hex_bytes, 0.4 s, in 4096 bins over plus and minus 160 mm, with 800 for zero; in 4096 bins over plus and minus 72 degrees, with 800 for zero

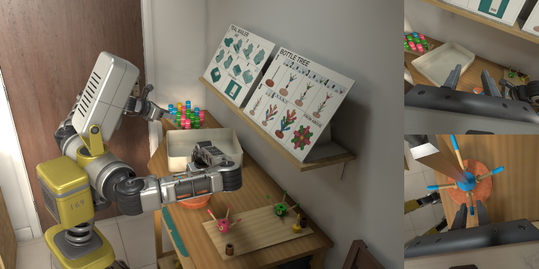R -5 924 1285, -11 96 27, 92 -1 40, 22. L -128 669 1419, 74 46 49, 55 0 -83, 46. Base. Camera 1047, 1 47 88, 100 -1 0

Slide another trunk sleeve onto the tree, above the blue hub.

7DB8095DC7F77FD80A951800800800800800800940800800800
